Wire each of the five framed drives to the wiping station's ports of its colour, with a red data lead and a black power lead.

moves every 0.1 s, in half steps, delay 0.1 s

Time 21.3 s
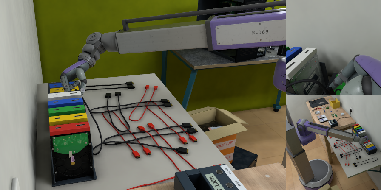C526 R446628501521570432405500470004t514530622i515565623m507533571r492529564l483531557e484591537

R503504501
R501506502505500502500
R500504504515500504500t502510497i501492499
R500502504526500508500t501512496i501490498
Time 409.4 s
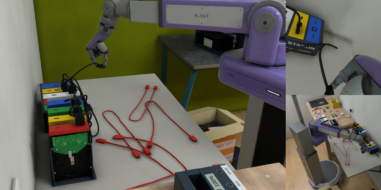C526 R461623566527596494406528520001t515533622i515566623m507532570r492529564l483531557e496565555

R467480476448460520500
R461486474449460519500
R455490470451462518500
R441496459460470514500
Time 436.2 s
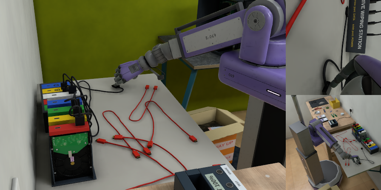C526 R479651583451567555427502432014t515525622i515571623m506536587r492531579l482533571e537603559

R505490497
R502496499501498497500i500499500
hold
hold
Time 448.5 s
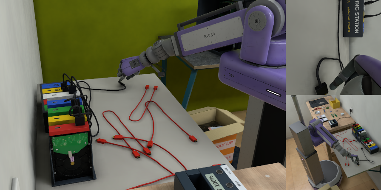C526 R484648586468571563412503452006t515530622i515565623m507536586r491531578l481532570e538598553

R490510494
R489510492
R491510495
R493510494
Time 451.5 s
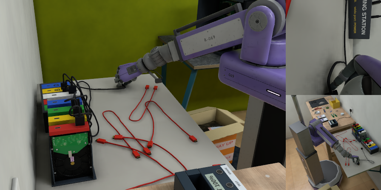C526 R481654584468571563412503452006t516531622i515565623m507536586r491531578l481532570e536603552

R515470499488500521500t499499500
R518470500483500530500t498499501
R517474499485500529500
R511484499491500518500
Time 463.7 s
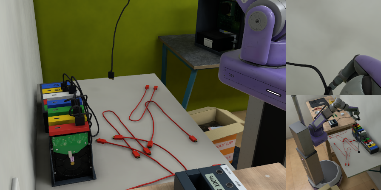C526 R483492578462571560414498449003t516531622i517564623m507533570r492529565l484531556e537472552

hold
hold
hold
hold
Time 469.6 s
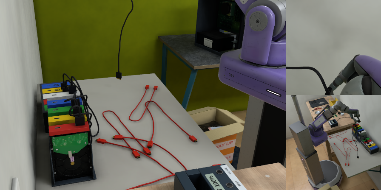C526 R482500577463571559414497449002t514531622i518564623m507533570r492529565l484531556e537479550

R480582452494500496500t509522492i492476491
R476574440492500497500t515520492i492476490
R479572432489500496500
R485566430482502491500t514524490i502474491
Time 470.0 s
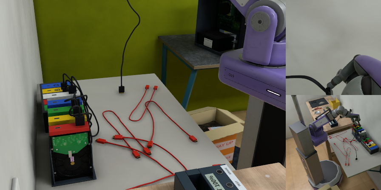C526 R478517568464575556414497450001t509532622i518563623m507533570r492529565l484531556e534493543

R491564429474504486500t506526489i504477492
R496558431458506480500t500527489
R501556436447506476500t497526489i504478492
R502552437441508473500t497519492i503483492
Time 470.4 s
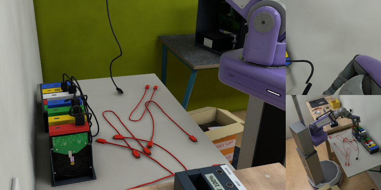C526 R476529556471583547412496452000t522542619i518551619m507533570r492529565l484531556e530501536

R502548439441508473500t494492504i500503501m499503516r499503513l499501514
R501530460460504481500t494495503i500499500
Rt495500502i500499500l499502512
R501500497m500502505
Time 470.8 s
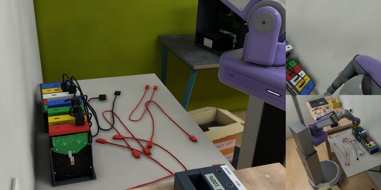C526 R477541542489599510409494459000t517539621i517553620m506534582r492530575l483531566e524504539

Rt499505500
Rt499503499i500496499m500500501
Rt500505498i501495498m500499497r500499496l501499498
Rm500498496l501499496
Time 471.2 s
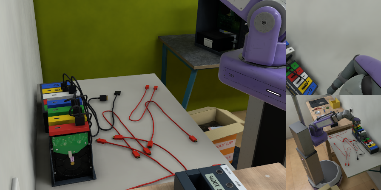C526 R477541541490599509409494459000t516540623i517553620m506536586r491532578l482532570e524505539

Rm501498496r500499496
Rm501498496r500499496l501500497
Ri500496499m500498496r500499496l501500498 B497503500
Rm500498496r500499496l501500498 B488511500
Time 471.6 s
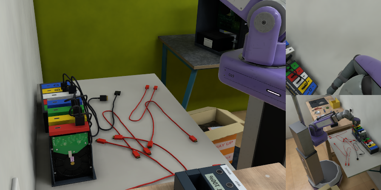C526 R477541541490599509409494459000t516540622i518552620m507535583r492531574l483531566e524505539

Rm500499496 B476521500
B468527500
Rr500500498 B468527500
B476521500
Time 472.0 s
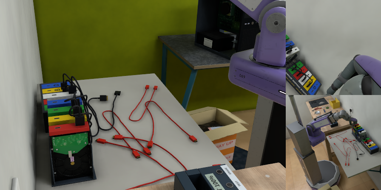C526 R488541540490599509409494459000t516540622i517551620m506535580r492530571l483531563e535504538

B488511500
hold
Ri501497499
hold
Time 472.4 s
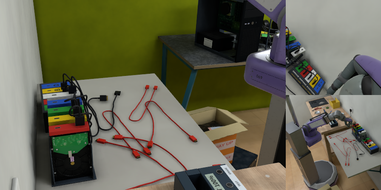C526 R498540539489599509409494459000t516540622i517551620m506535580r492530571l483531563e544505537

hold
hold
hold
hold
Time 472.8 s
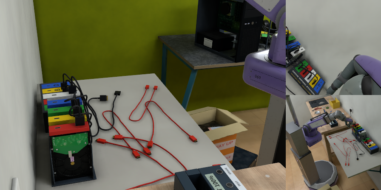C526 R497541539490599509409494459000t516540622i518551620m506535580r492530571l483531563e544505537

R482520509504502500500t500503498i500499499r500500499
R463544520509506500500t499496499i499506501m500500502r500500502l500500502
R450572526515512499500t499488500i498514503m500501503r499501503
R449588528521516501500t499486501i497517503r499502504l500500502
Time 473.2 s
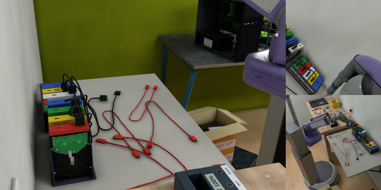C526 R492546542490599513408496461000t516539621i517555620m506534580r492530572l483531564e541507537

R451600527525518502500i498512502m500502506r500501503l500501502
R455604528528520502500t500495500r500501503l500501502
R459608526529520502500i500501500r500500502l500501502
R463612524529520502500r500500502l500501505
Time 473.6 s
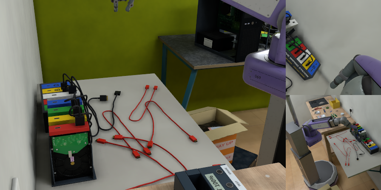C526 R483566548493595530404501472012t515526622i515569623m506536586r492531576l482532566e534522534

R466612522529520502500
R470614521529520502500l500500502
R474616519528520502500l500500501
R480616518528518502500
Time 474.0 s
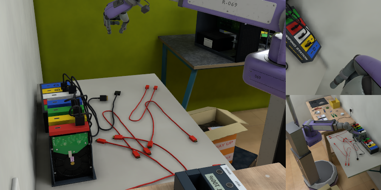C526 R477588554498588548401505486012t515526622i515569623m506537587r492531578l482532570e528541527

R483618517528518502500
R487618515528518502500
R491620513527518501500
R494620511525518502500
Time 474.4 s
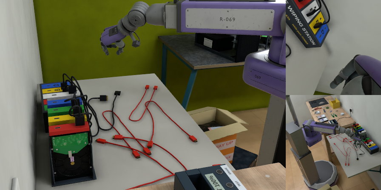C526 R474608558503579561400506498012t515526622i515569623m506537587r492531578l482532570e523563522

R502622508523516502500
R506618504521514501500
R512604501515510499500
R513588500509506500500
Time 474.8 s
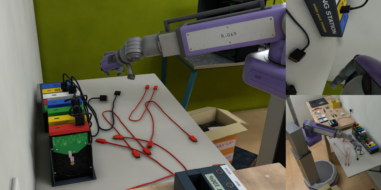C526 R474631560510569572401504510012t515526622i515569623m506537587r492531578l482532570e520586517

R513570499
R510550498
R506528499
hold
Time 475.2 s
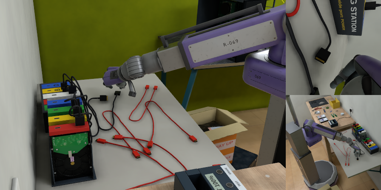C526 R476647560512565575401503513012t515526622i515569623m506537587r492531578l482532570e520599515

hold
hold
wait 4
R505514511497500499500
R508526521494498501500
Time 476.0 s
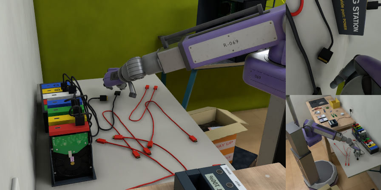C526 R476647560512566574401504513012t515526622i515569623m506537587r492531578l482532570e520600515

R506530517
R503522507
R500516500
R500512500
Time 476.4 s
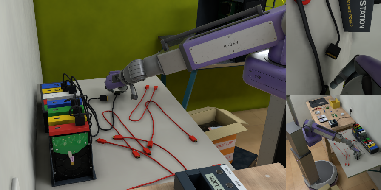C526 R477652563511568573401504512012t515526622i515569623m506537587r492531578l482532570e521604519

R500508500
R502506499
hold
hold
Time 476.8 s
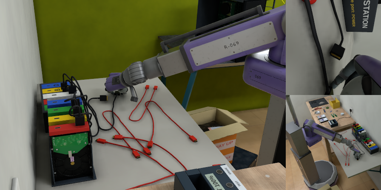C526 R477654563511568573401503512012t514526622i515569623m506537587r492531578l482532570e521605519

Rt501500500
hold
Ri500499500
Rt501503500i501496500
Rt501504500i501494499
Ri501493499
Rt501505500
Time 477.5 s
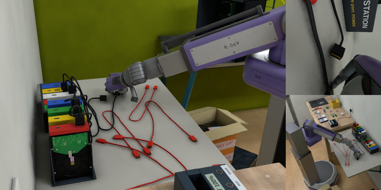C526 R477654563511567573401503512010t514528622i515569623m506537587r492531578l482532570e521606518

Ri501496500
Rt501504500
Rt501505500i501495500
Ri501493499
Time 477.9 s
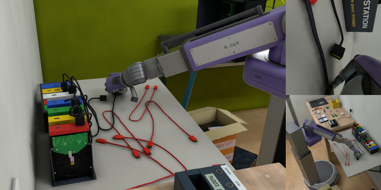C526 R477654563511567573401503512007t514531622i515569623m506537587r492531578l482532570e521606518

Rt502503499i501495500
Rt502508497i501489498m500499497r500499497l501500498
Rt503513495i503483497m500498496r500499496l501499496
Rt503514495i503481496m500498496r500499496l502499496
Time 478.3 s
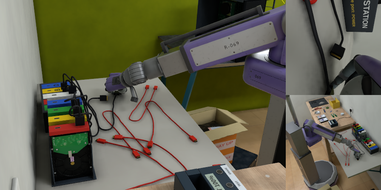C526 R477654563511567573401503512004t514533622i515569623m506536586r492531577l482532569e521606518

Rt502512495i503482496m500498496r500499496l502499496
Rt502512495i503482496m500498496r500499496l501500496
R500500500m500498496r500499496l501499496
R503494501t502512496m500499496r500499496l501499496
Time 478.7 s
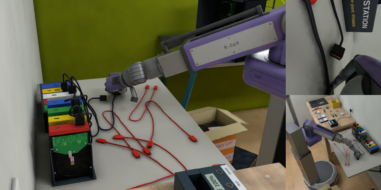C526 R477654563511567573401503512002t514534621i515568623m506534581r492530573l484531563e521606518

R503486501m500499496r500499496l501500496
R502476499t502511497i502485497m500499496r500499496
R499466498t501507498i501491499m500499496r500499496
R502456499t501506498i501493499m500499496r500500496l500501499
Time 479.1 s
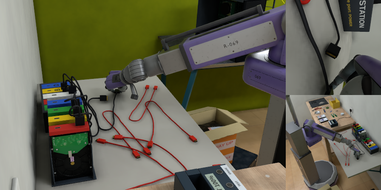C526 R477651563511568573401504512002t515532622i516566623m507532576r492529568l484531559e521603519

R502460499t501507498m500500497l500500501
Ri500493499m500501499
Rr500501498
R498498501
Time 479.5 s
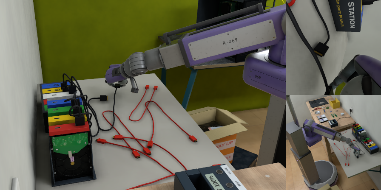C526 R478645563511568573401504512003t515531622i516566623m507532573r492529567l484531558e522598518

hold
R500494500497500499500t501510497i501492499m500500501r499500499l500500502
R500470496488498499500t501513496i501489498m500500499r499500498l500500501
R498440492477494498500t502514496i502488498m500500498r500500497l501500500
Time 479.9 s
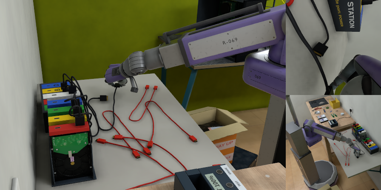C526 R477644563511569572401504512003t515531622i515566623m507533573r492529566l483531559e522597519

R497414488462492498500t502515495l501500499
R495398485450490497500t502516494i502487497m500500498r500500497
R492394479441488497500t502519493i502484496
R492398473436486495500t502521492i502480495
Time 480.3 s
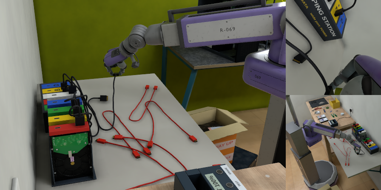C526 R477628560509585552400508505002t515532622i516566623m507533571r492529565l483531557e522579525

R493404466434484496500t503522491i504477494
R495410461432484497500t503524490i504474493
R495418456432484497500t504527488i505472491
R494422450431484495500
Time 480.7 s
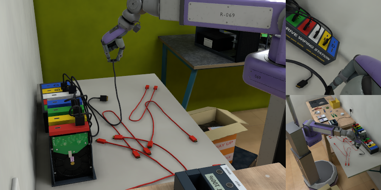C526 R475611551508599511401509490002t514532622i515565623m507533570r492529565l483531557e521559538

R495428438433486494500m500500499
R495432429433486494500t504527488
R496440420437486492500
R494444412442488494500
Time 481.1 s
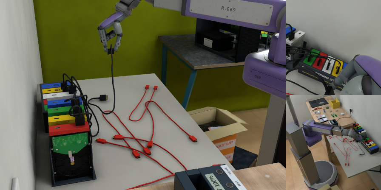C526 R474598539511596474402505478002t514532622i515565623m507533570r492529565l483531557e516551548

R493450401458492495500
R494456397474496497500
R494462392488498497500
R492468389
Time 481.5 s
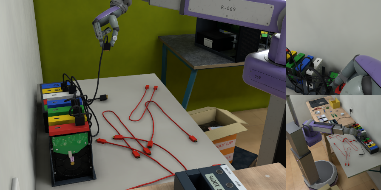C526 R472586518516584448404500471002t514532622i516565623m507533570r492529565l483531557e513548544

R489478388497500499500
R485486388
R478498391
R469510393
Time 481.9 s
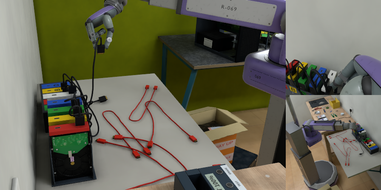C526 R470582496516583447404500471002t514532622i516565623m507533570r492529565l483531557e511545527

R458526401
R449540411
R444556427
R445568440
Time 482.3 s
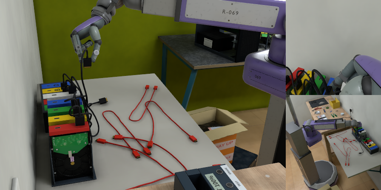C526 R461588477517583447404500471002t514532622i516565623m507533570r492529565l483531557e504549511

R454572460
R468570475
R484560490
R496548497
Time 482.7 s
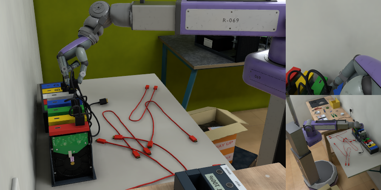C526 R452602469516583447404500471002t514532622i516565623m507533570r492529565l483531557e495560504

R500526500
R501512502t503521492i503479494l500501500
Rt502518494i502482496r499500499
Rt503521492i503479494
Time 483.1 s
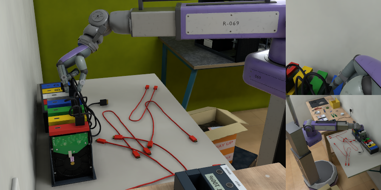C526 R452607469516583447404500471002t514532622i516565623m507533570r492529563l483531556e495565503

Rt504523490i504476493l501500501
Rt504526489i504474492
Rt504529487i505472490
hold
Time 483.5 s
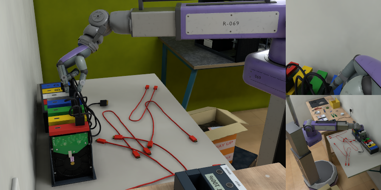C526 R452607469516583447404500471002t514532622i515565623m507533570r492529563l483531556e495565503

hold
hold
hold
R504506498496502497500
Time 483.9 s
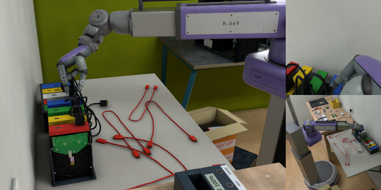C526 R452607469516583447404500471002t514532622i515565622m507533570r492529563l483531556e495565503

R505510497
R504512498
R503510501
R501510502
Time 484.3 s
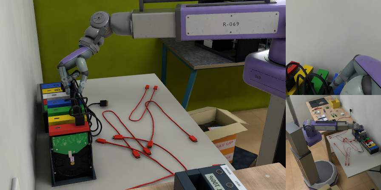C526 R453608468516583446404500472002t514532622i515565622m507533570r492529562l483531556e495566503

R499512503
hold
hold
hold
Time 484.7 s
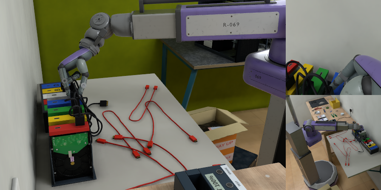C526 R453609468516583446404500472002t514532622i515565622m507533570r492528562l483531556e495567503

Rt504527489i504474492
R499506503499500498500t504525489i504475492
R499506503510500502500t504524490i504476493
R498506505520500506500i504477493
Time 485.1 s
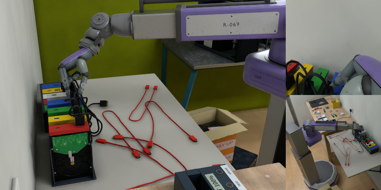C526 R453609468516583447404501472002t514533622i515565623m507533570r492528562l483531556e495567503

R498504505528500507500t503522491
R498504505530500508500i504477494
R501504502531500510500i503478494
R502502499531500510500
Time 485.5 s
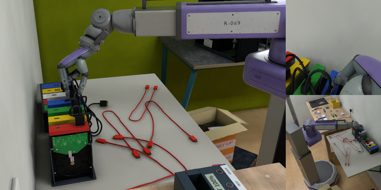C526 R452609470511592464404501472002t516532622i517565623m507533570r492529564l483531556e497563498

R502500495531500510500r500500499
R502500495530500508500
R503502496520500506500
R504502498
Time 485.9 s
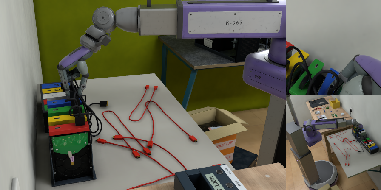C526 R452610469506598483404501472002t516532622i515565623m507533570r492529564l483531556e500560490

R502502499
hold
hold
hold
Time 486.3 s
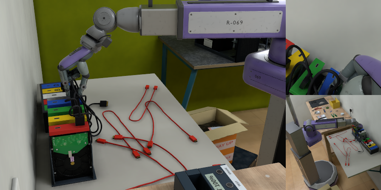C526 R453610469505599484404501472002t516532622i515565623m507533570r492529564l483531556e501560488

hold
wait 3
Rt504532485i506468488m500500501l501500502
R503502501t506541476i509457480
Rt506542475i509457479l501500501
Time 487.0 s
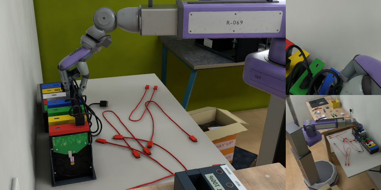C526 R453610469505599484404501472002t516532622i515565623m507533570r492529564l483531557e501560488

R503504501500494500500
R501504502500490500500i509456478m500500499
R501504502
hold
